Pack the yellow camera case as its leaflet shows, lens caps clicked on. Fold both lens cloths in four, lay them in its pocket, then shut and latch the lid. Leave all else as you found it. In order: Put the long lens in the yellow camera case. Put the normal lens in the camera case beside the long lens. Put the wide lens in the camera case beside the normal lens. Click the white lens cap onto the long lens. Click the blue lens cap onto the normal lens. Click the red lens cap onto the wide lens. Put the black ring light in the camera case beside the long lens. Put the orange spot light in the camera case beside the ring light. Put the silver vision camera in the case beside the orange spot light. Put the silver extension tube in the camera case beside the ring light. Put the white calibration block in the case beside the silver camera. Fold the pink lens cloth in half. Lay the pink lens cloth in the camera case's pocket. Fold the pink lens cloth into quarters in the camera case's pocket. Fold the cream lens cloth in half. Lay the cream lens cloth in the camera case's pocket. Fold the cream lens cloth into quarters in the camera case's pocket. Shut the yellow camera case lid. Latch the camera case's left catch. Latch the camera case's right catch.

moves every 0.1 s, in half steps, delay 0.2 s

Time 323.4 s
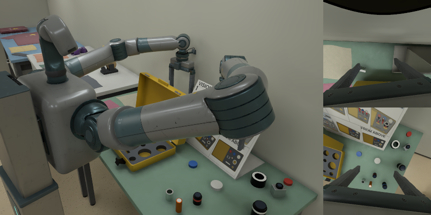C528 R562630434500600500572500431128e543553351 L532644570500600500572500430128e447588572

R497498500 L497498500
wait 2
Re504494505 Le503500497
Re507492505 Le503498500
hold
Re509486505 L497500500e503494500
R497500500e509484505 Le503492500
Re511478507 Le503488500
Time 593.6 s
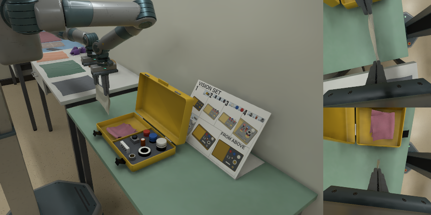C528 R429651568501600500414501449002e485537525 L405651606501600500414500449002e343583664

hold
hold
hold
R499498498
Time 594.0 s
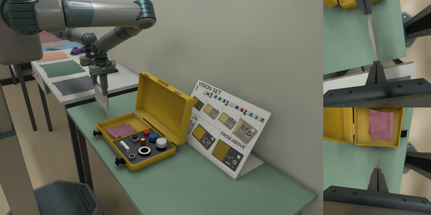C528 R427651567500600500414500449002e485538525 L403651605500600500414500449002e342583664

hold
hold
R500502500 L502502499
R503506500 L503506500
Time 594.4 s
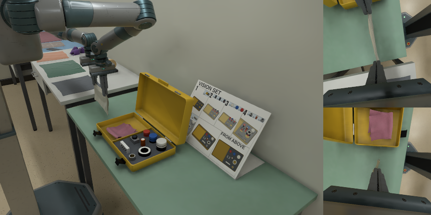C528 R427651567500600500414500449002e485538525 L403651605500600500414500449002e342583664

R506512501 L507514502
R510520502 L509520505
R515526506 L513526507
R519532510 L518530509
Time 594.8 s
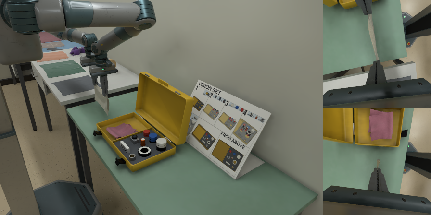C528 R428652567500600500414500449002e485538525 L404652606500600500414500449002e342583664

R523532512e498514501 L523532512
R526534513e500518497 L527534514
R528532516e501530492 L528532516
R530532514e505548478 L530532514
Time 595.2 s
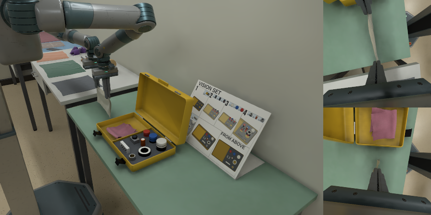C528 R430656569500600500414500449002e485541525 L406657607500600500414500449002e343585663

R531532516 L531530516
R531530516 L531530516
R531530516 L532530518
R530530517 L531530519
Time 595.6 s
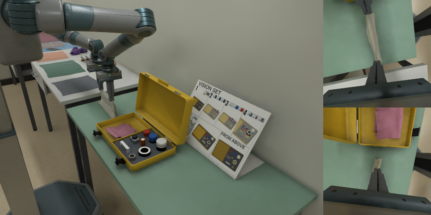C528 R435661572500600500414500449002e485547523 L411662610500600500414500449002e345586662

R531528519 L531528519
R532528518 L532528518
R532528518 L532528518
R531530516 L532528518
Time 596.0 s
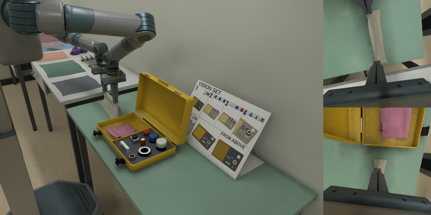C528 R440666575500600500414500449002e485550522 L416667613500600500414500449002e347588660

R531528516 L531528519
R532528518 L530528517e522502490
R532528518 L531528516
R531528519 L532528518
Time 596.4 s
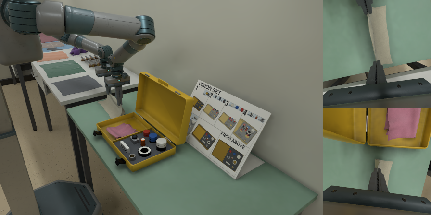C528 R446672578500600500414500449002e484554522 L422672616500600499414500449002e350589658

R530528517 L532528518
R532528518 L532528518
R532528518 L530528517
R531528516 L530528517
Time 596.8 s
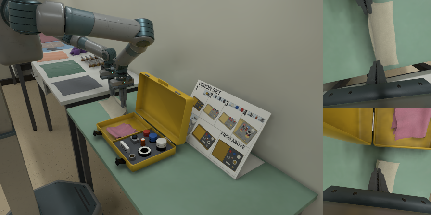C528 R451676581500600500414500449002e483557523 L427677619500600500414500449002e354590656

R527526514 L527524514
R523520512 L524520514
R518514509 L519514510
R512510506 L512510506
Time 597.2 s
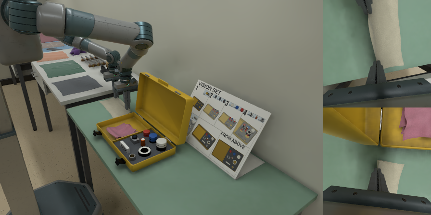C528 R455680584500600500414500449002e482559523 L431681622500600499414500449002e356591655

hold
hold
R500500500
hold
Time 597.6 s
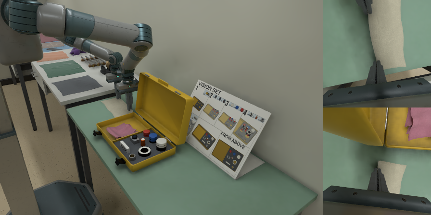C528 R458683585500600500414500449002e482561524 L434683623500600500414500449002e358591653

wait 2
R500498500500500500510 L501498502500500500507
R503496500500500500526 L503496503500500500526
R505494503 L507496505
R508490504500498500505 L508490504502498499505
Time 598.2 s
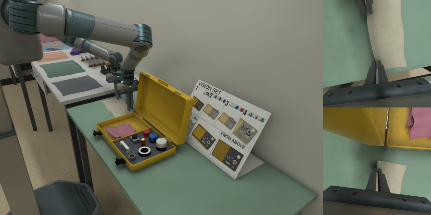C528 R458683585500600500414500449028e482561524 L434683624500600500414500449028e358591653

R507468502e505476503 L508468504
R499446498500498500503e509458505 L508446501500500500504
R489434493499492498500e511450504 L509436498500506500500
R480438491496484495500 L511440494500512500503
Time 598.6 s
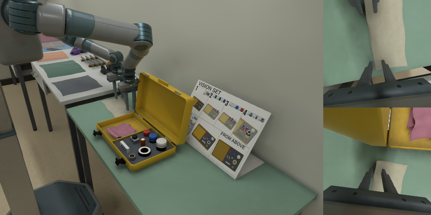C528 R459681586500600500414500449036e482560524 L435681624501600500414501449037e358591653

R471452487495472494500 L511456491500522500500
R466466487495462491500 L508472491500528500504
R465478485494454489500e489490524 L508482491500534500500
R462484485493452488504e488504520 L508486491500536500503
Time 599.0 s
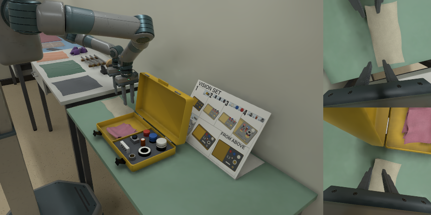C528 R456672585503600499419501441036e483552525 L437673624501600500411500455044e360587656

R459486484491452489500e485506525 L510488490500538500500
R457486486493450488500e482496532 L510490490500538500504
R457486486493450488500e481490536 L510492490500538500500
R460486486493450488503e479498535 L510492487500536500503
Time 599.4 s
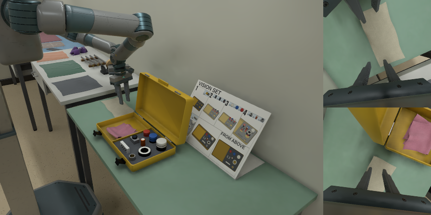C528 R450669583509600497437503422040e482551528 L439671623501600500404500473051e362584656

R460486489491452486500e480500532 L510494487500536500500
R460486489493452488500e475498539 L510494484500536500504
R460488492493452488500e475496539 L512496483500538500500
R462488495493452488500e473502537 L510496481500538500503
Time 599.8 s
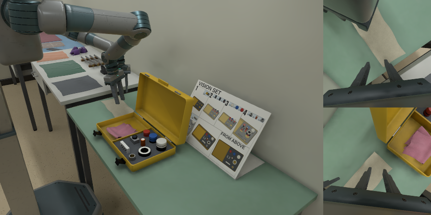C528 R443667581518598496463503407043e478550535 L441670621500600499400500495058e365582655

R463490499493454488500e473502537 L510498481500538500500
R464490503494456489503e474504534 L509498480502540499503
R467492507497458490500e479512525 L508500478502544499500
R469492510500460490500e483520517 L509500477500546500504
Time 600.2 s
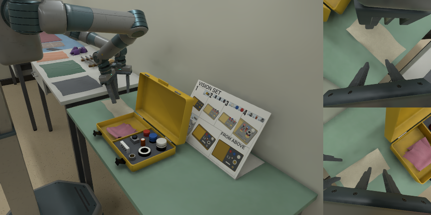C528 R438666581525597498488501401046e474550541 L442670618500600499401500516064e368581654

R470494511501462489500e486518514 L511502476500548500500
R472494513502464490500e481510521 L511504473500550500503
R473494514504464489500e476502527 L510504471500550500500
R471494516502464490503e476500527 L509506470500550500503
